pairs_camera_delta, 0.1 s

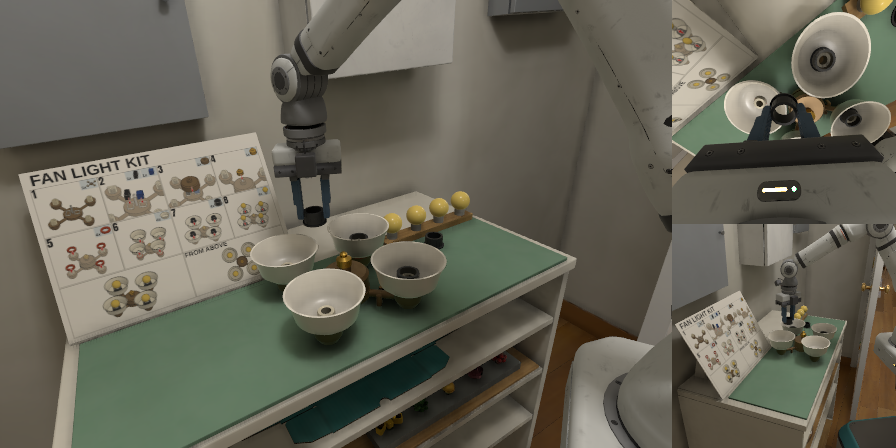R -40 -23 684, 7 90 43, 100 -6 -5, 35. Base. Camera 429, -7 -90 -43

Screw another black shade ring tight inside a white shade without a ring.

position x=-39 y=+16 z=-11 rotation rx=-1.7 ry=-21.1 rz=-10.1 grip=-35 | base forward=+0 left=+0 turn_left=+0.0
